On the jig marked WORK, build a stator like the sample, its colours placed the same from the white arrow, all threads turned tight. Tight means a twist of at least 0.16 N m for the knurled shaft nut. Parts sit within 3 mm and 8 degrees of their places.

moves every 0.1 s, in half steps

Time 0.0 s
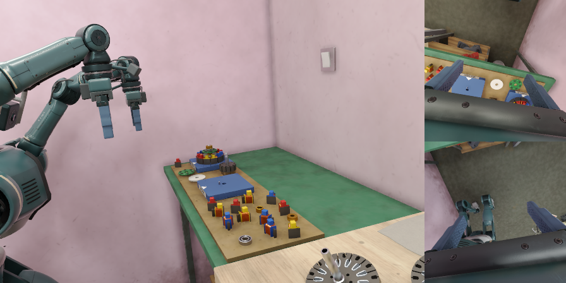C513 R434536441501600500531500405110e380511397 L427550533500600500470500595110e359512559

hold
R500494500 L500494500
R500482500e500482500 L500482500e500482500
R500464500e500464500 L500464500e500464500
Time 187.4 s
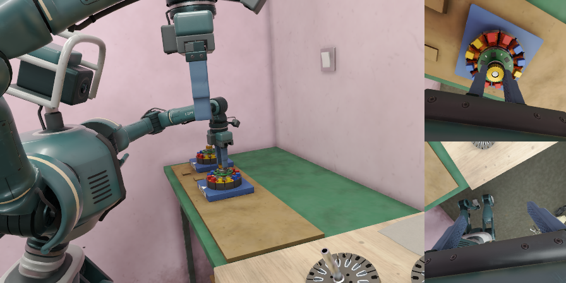C513 R495518366501600500503500400110e431493338 L500592531500600500535500407029e436551567

L500500500500574500500
L500500500500550500500
L500500500500538500500
L500500500500536500500
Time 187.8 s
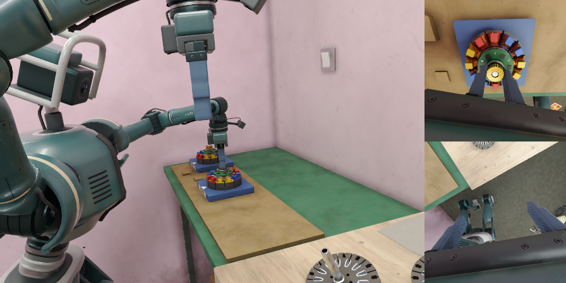C513 R495518366501600500503500400110e431493338 L500592531501600500503500400029e436552567

L500500500500536500500e502496499
L500500500500548500500
L500500500500576500500
L500502500501600502500
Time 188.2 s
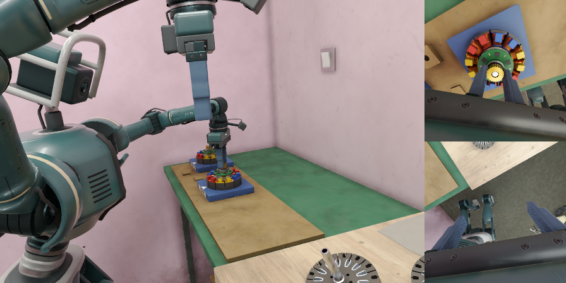C513 R495518366501600500503500400110e431493338 L500592531500600500456500410029e435551567

L500502500500608500500
L500502500500610500500e497494499
L500502500500612500500
L500500500500612500500
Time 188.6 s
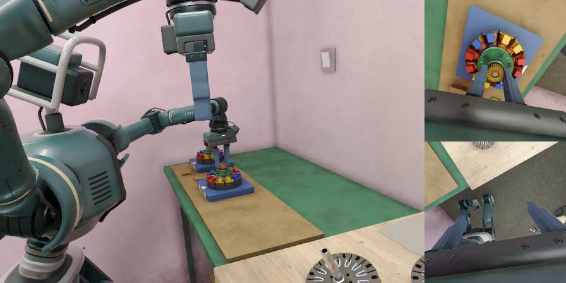C513 R495518366501600500503500400110e431494338 L500592531500600500409500459029e435551567

L500500500500612500500
L500500500500610500500
L500500500500612500500
L500500500500612500500
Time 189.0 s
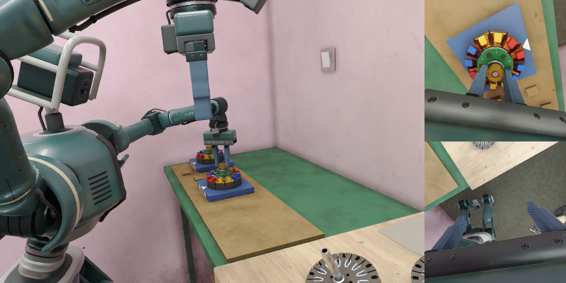C513 R495518366501600500503500400110e431494338 L500592531500600500411500546029e436552567

L500500500500610500500
L500500500500612500500e500498500
L500500500500612500500
L500500500500610500500
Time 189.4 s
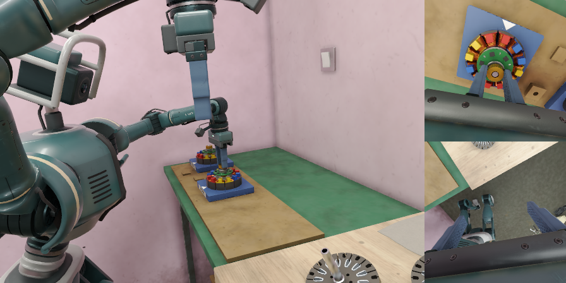C513 R495518366501600500503500400110e431493338 L500592531500600500472500596029e436552567

L500500500500610500500
L500500500500596500500
L500500500500554500500
L500500500500518500500
